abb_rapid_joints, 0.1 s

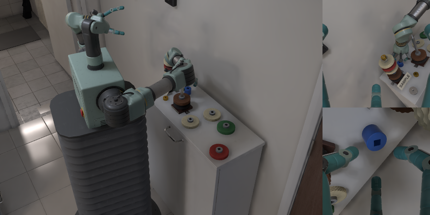R joints 90 -17 -108 66 -130 78 -125, 544 209 79, 41 11 -91, 88 23 42, 59, tips 0 -38 147, 33 19 146, -32 19 147. L joints 13 49 90 142 -103 124 -117, 239 381 421, 88 -47 -7, -47 -88 1, 142, tips 0 82 147, 71 -41 147, -71 -41 147. Torso joints 454. Base. Camera -183 -1300 1307, 27 72 -64, 93 -37 -2
T_ROB_R: MoveAbsJ [89.9,-17.3,-107.9,66.3,-130.2,77.7,-124.9], vmax, fine, tool0;
T_ROB_R: g_MoveTo 59.5;
T_ROB_R: Set_thumb [0.0,-38.0,146.6];
T_ROB_R: Set_index [32.7,18.8,146.4];
T_ROB_R: Set_middle [-32.4,18.8,146.6];
T_ROB_L: MoveAbsJ [13.4,49.1,89.6,142.1,-102.6,124.3,-117.0], vmax, fine, tool0;
T_ROB_L: g_MoveTo 142.1;
T_ROB_L: Set_thumb [0.0,82.0,146.6];
T_ROB_L: Set_index [71.1,-41.0,146.5];
T_ROB_L: Set_middle [-71.1,-41.0,146.5];
Set_torso [454.3];
Set_base [0.0,0.0,0.0];

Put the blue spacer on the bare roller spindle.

T_ROB_R: MoveAbsJ [89.9,-17.4,-108.0,66.3,-130.2,77.8,-124.9], vmax, fine, tool0;
T_ROB_R: g_MoveTo 53.6;
T_ROB_R: Set_thumb [0.0,-23.0,146.5];
T_ROB_R: Set_index [32.7,18.7,146.5];
T_ROB_R: Set_middle [-32.1,18.7,146.2];
